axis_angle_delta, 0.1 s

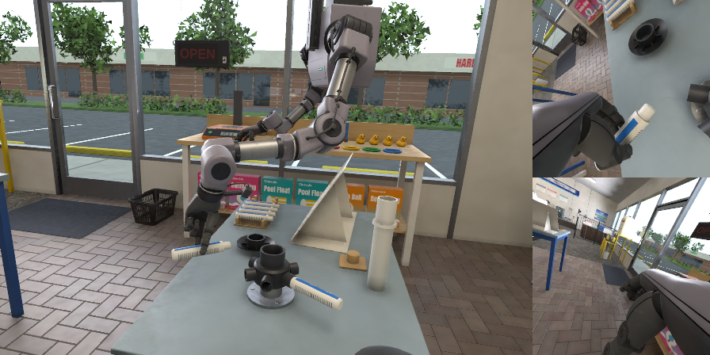R 323 -525 213, 38 0 -93, 65 -71 26, 96, tips 15 -12 123, 26 105 124, 5 106 125, -16 106 122, -40 102 103. L 476 509 112, 16 43 -89, -21 89 40, 20, tips 15 -29 124, 22 -64 125, 5 -65 125, -12 -43 56, -28 -40 51. Base. Camera 424 1291 497, -12 -96 -25, -99 12 4

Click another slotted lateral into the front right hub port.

right position: -0.1 -0.1 0.0; rotation: 0.26 -0.52 0.81 0.1
left position: -0.1 -0.1 -0.1; rotation: 0.54 0.84 0.09 0.1; gripper: 0.5; thumb: 0.4 -2.9 -1.2; index: -0.1 1.5 -0.5; middle: 0.0 1.4 -0.7; ring: 0.0 0.0 0.0; little: 0.0 0.0 0.0
base: 1.1 0.2 1.7
